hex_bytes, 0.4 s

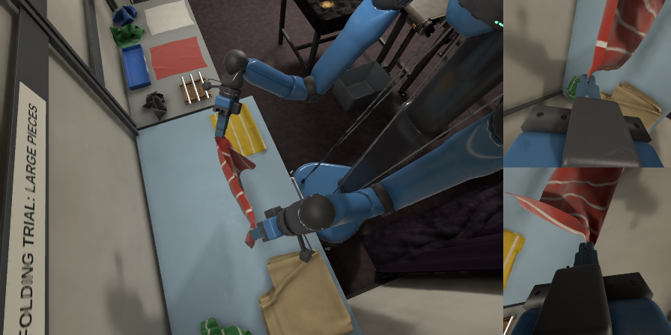R -132 678 431, -29 70 -65, -22 -71 -67, 3. L -14 688 102, -61 79 -8, 72 60 36, 3. Base. Camera 1826, -4 91 41, 100 4 0

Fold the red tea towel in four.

8267F68527F0853823F957C87DD7C27FC7C384BFFF800800800
